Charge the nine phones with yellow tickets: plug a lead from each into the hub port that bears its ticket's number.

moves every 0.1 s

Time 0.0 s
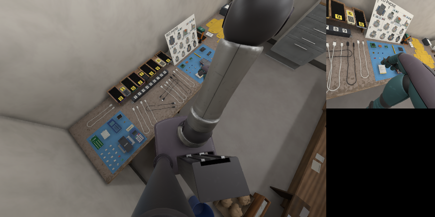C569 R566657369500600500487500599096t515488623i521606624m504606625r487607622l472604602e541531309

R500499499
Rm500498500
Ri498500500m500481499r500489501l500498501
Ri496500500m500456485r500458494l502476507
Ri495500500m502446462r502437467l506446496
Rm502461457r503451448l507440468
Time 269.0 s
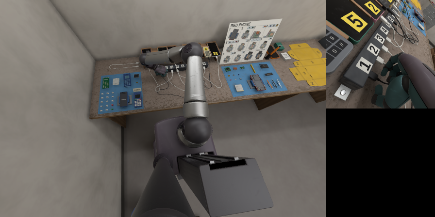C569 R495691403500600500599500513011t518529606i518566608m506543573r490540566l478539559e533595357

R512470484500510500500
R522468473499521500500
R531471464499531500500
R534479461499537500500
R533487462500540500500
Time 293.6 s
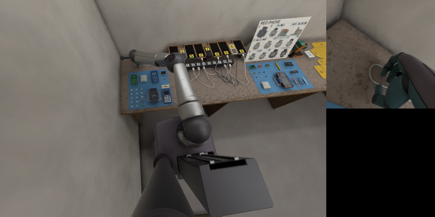C569 R443694432500600500494500600010t518529607i517565608m506543574r490540566l479539559e515609356

R499512499
R501508499
R501507499
R501506499
R500504499
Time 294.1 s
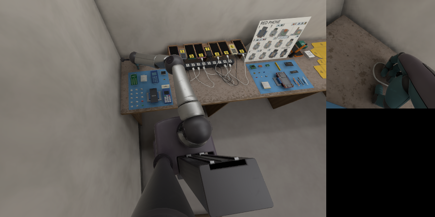C569 R443698432500600500495500600010t518529607i518564607m506543574r490540566l479539559e513611356

hold
hold
Rt500505500i500496501
hold
R501502498i500495500
Rt500502500i500495500
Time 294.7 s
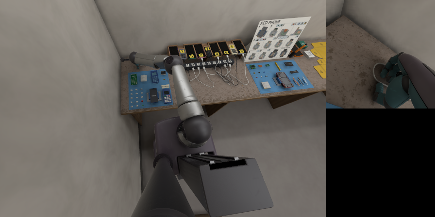C569 R443698433500600500495499600004t517533606i518561607m506543574r490540566l479539559e513612356

hold
Rt500502500i500496501
Rt500502500i500496501
Rt500503500i500496500
Ri500495500
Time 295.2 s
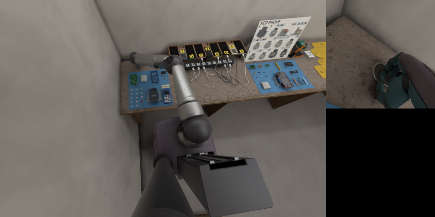C569 R443698433500600501495499600000t517536606i519556607m506543574r490540566l479539559e513612356

Rt500503500
Ri500496500
Rt500503500i500496500
Rt500504500
Rt500504500i500496500
Rt500505499
Rt500501499i500499500
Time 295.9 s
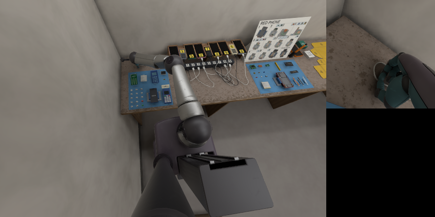C569 R443698433500600500495500600000t517539607i519552608m506543574r490540566l479539559e513612356

Rt501504497i501496498m500500499r500501499l500500499
Rt501507496i501494497m500500497r500500497l500500497
Rt501508496i501493497l501500497
Rm500500497r500500497
Rm500500497r500500497l501501498
Rm500500497r500500497l500500498
Rm500500497r500500497l500500498
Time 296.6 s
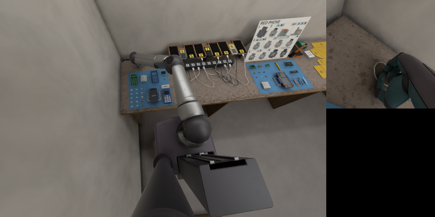C569 R443698433500600500494500600000t517539607i519552608m506543569r490540561l479540555e513612356

Rm500500497r500500497l500500498
Rm500500497l500501498
R502500498m500500497r500501498l500501498
R502494499m500501498
R505485499m500501498l500501499
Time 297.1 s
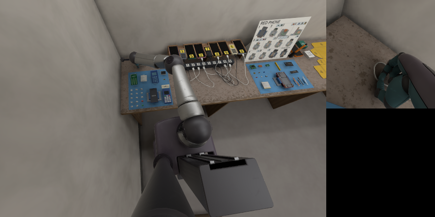C569 R443697432500600500494500600000t517539607i519552608m506544564r491541557l479541552e513611356

R509473501500501500500i501494496m500501499r499501499
R517461502500503500500m500501499l500501499
R526451503500504500500r499501499e528471503
R534446504500506500500r500502499
R538444504500506500500
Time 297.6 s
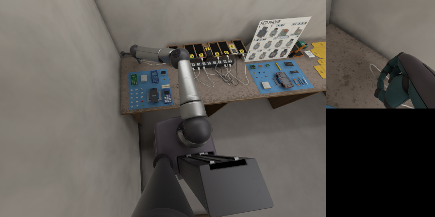C569 R450683434500600500498500600000t517539607i519552608m506545563r490542556l478542551e522601357

R540444504500507500500
R542445504500507500500
R543445504500508500500
R544446504499509500500
R545447505499510500500
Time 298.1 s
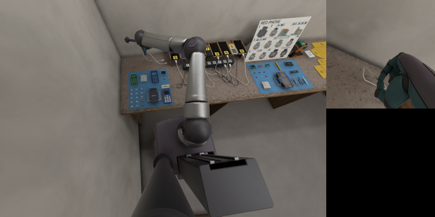C569 R466660436500600501509499600000t517539607i519552608m506545563r490543556l478542551e535586355

R546448505500511500500
R546448504500512500500
R544446503500513500500
R538443502500513500500
R531439500500513500500
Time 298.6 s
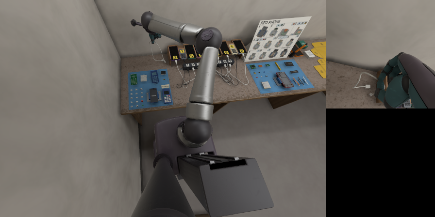C569 R483639438500600501526500597000t517539607i519552608m506545563r490543556l478542551e544574350

R523436498500513500500
R516433496499512499500
R510435495499511500500
R506441495500510500500
R505451496500508500500
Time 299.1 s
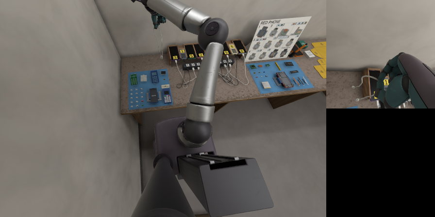C569 R490614437500600500541500591000t517539607i519552608m506545563r490543556l478542551e542564345

R503461496500506500500
R503474497500504500500
R502485498
hold
hold
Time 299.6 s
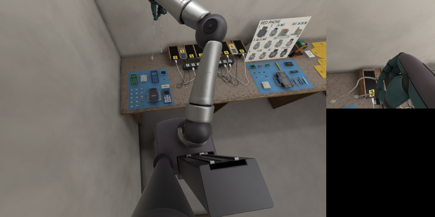C569 R491603436500600500547500589000t517539607i519552608m506545563r490543556l478542551e539561343

hold
hold
hold
hold
hold
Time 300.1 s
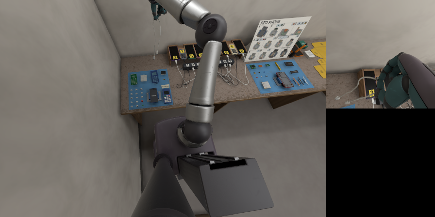C569 R491603436500600500547500589000t517539607i519552608m506545563r490543556l478542551e539561343

hold
hold
hold
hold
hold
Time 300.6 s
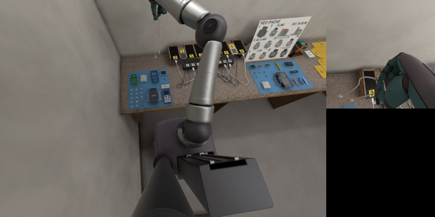C569 R491603436500600500547500589000t517539607i519552608m506545563r490543556l478542551e539561343

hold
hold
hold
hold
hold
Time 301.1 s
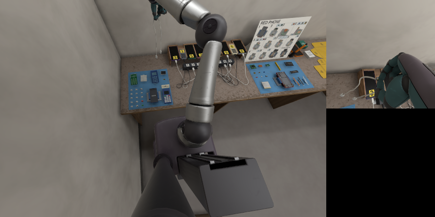C569 R491603436500600500547500589000t517539607i519552608m506545563r490543556l478542551e539561343

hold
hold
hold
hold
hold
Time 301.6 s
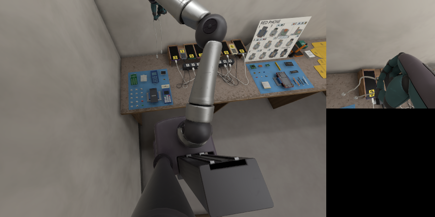C569 R491603436500600500547500589000t517539607i519552608m506545563r490543556l478542551e539561343

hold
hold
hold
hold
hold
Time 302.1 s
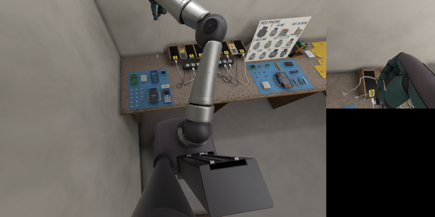C569 R491603436500600500547500589000t517539607i519552608m506545563r490543556l478542551e539561343

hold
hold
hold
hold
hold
R502499494500501500500e503501501
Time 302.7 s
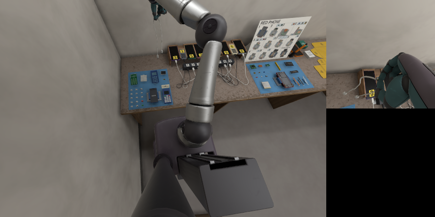C569 R491603436500600500547500589000t517539607i519552608m506545563r490543556l478542551e539561343

R503499489
R505499482500502500500
R506499476500503500500
R508499469500504500500
R509499463500505500500
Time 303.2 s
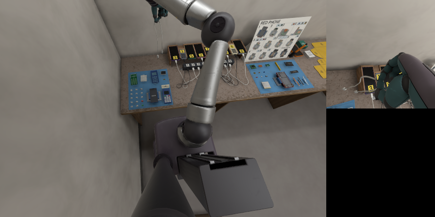C569 R492603429500600500549500587000t517539607i519552608m506545563r490543556l478542551e544558340

R512499456500505500500
R515499450499506500500
R519499443499507500500
R522499438499509500500
R526500436499510500500e527473461
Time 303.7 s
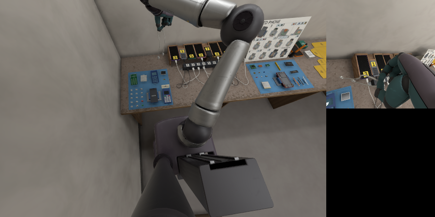C569 R497603412500600501556500583000t517539607i519552608m506545563r490543556l478542551e554548329

R530500437499511500500e526475458
R535501440499511500500e525476456
R539501444499512499500e523478452
R544501448500512499500e522480450
R548501452500513500500
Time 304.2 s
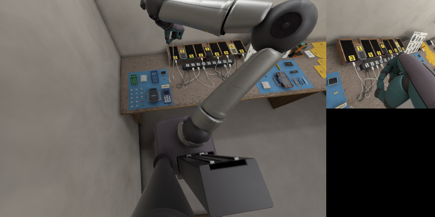C569 R512604386500600501569499572000t517539607i519552608m506545563r490543556l478542551e564538310

R553501456499513500500
R557502460499514500500
R560502464499514500500
R562502468499514500500
R564503472499513500500
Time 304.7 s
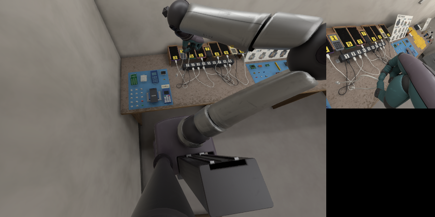C569 R534605370500600501581500558000t517539607i519552608m506545563r490543556l478542551e574535290

R566504475499513500500
R567504479500513500500
R568504482500513499500
R568505486500512499500
R569506489500511499500
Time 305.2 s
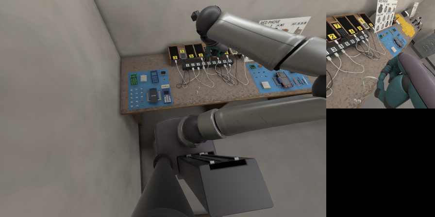C569 R561606362500600500591500542000t517539607i519552608m506545563r490543556l478542551e585540275

R569507492500510500500e516512474
R569508494500510500500
R569508497500509500500
R569509500500509499500
R569509502500508499500
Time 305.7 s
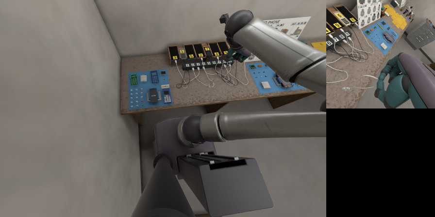C568 R589610361499600500595501530000t517539607i519552608m506545563r490543556l478542551e591545266

R569510504500508499500
R570510505500507499500
R569511506500507499500
R565510506500506499500
R559509507501506499500
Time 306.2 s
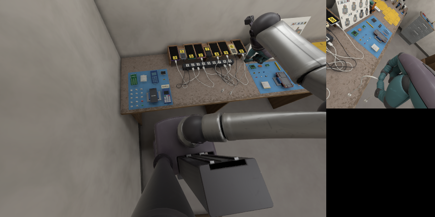C569 R617614363500600499598501520000t517539607i519552608m506545563r490543556l478542551e597551267

R552508506501505499500
R545507505501505499500e513516509
R538505504
R531504503500503500500
R524503502
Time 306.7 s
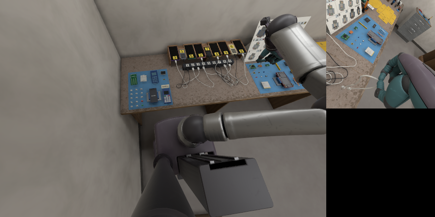C569 R634617365500600500599500515000t517539607i519552608m506545563r490543556l478542551e602557270

R518503502500502500500
R510501501
hold
hold
hold
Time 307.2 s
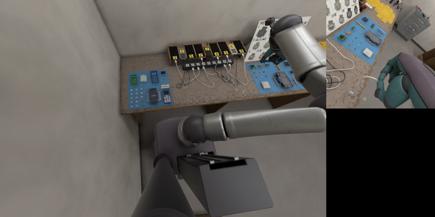C569 R640618366500600500599500513000t517539607i519552608m506545563r490543556l478542551e603559271

hold
hold
R498499500
hold
R497499500
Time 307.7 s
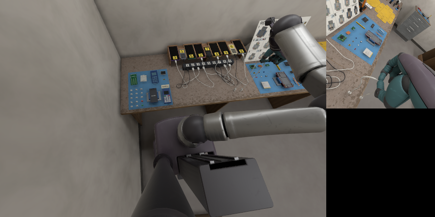C569 R640618366500600500599500512000t517539607i519552608m506545563r490543556l478542551e603559272

hold
hold
R499499499
hold
hold
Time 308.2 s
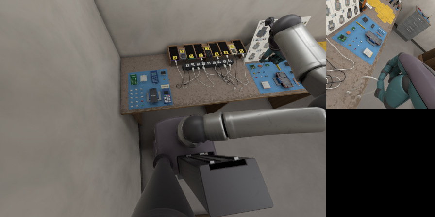C569 R640618366500600500599500513000t517539607i519552608m506545563r490543556l478542551e603559272

hold
hold
R497507499
R492515498
R482524497
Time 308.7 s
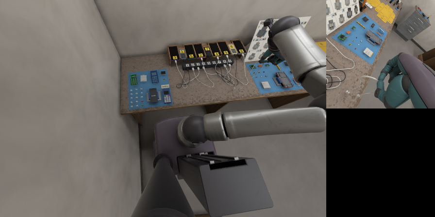C569 R640619366500600500599500512000t517539607i519552608m506545563r490543556l478542551e603559272

R470529495
R457533494e500501500
R447536492e500500503
R442538492e500501507
R441540491e501502511
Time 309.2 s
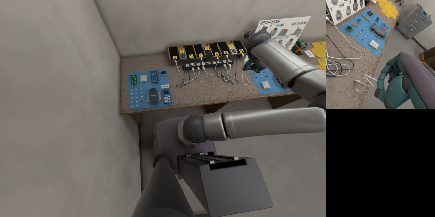C569 R626632364500600500599500512000t517539607i519552608m506545563r490543556l478542551e603559272

R443542490500499500500e502504514
R443543490500497500500e504507517
R444544490500494500500e505510519
R443544490500490500500e506512521
R443543490500487500500e506514523
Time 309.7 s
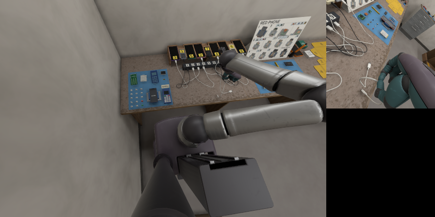C569 R601651360501600500598499518000t517539607i519552608m506545563r490543556l478542551e605562279

R443543490500485501500e506517527
R443543490500485501500e506520532
R443543490500484501500e505523536
R444543490500482500500e504527540
R446543490500480500500e502531542
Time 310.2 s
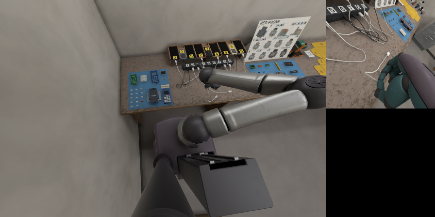C569 R578669356500600500592500539000t517539607i519552608m506545563r490543556l478542551e607570292

R451542490500479500500e502532539
R457541491500478500500e501532535
R463539492500478500500e500532530
R468538493500479500500e501531526
R475536494500482501500e500530521
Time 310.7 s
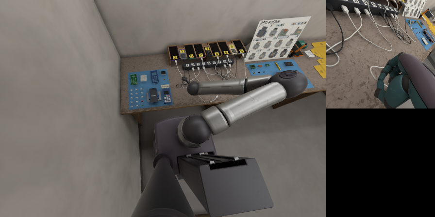C569 R562684354501600500578499562000t517539607i519552608m506545563r490543556l478542551e608583306

R482534495500487500500e500530519
R489528496500492500500
R494521498
R498512499t501503497i501499498m500500502r500499502l500499501
Rt500495500i499508499m500499505r500499504l501498505
